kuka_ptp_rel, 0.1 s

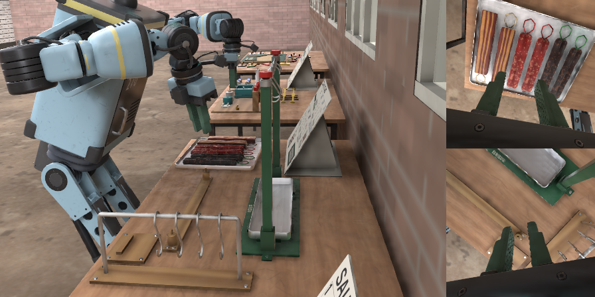R joints 135 89 -105 120 100 -82 -21, 395 -410 299, 15 22 -96, 79 -61 -2, 20. L joints 136 77 -112 129 95 -89 50, 368 354 273, 0 1 -100, 0 -100 -1, 40. Torso joints 443. Base. Camera 617 -1490 576, -15 95 -29, 99 15 -4

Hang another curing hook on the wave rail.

R: PTP_REL {A1 -0.99, A2 1.95, A3 0.18, A4 -2.45, A5 0.53, A6 -0.83, A7 -8.30}
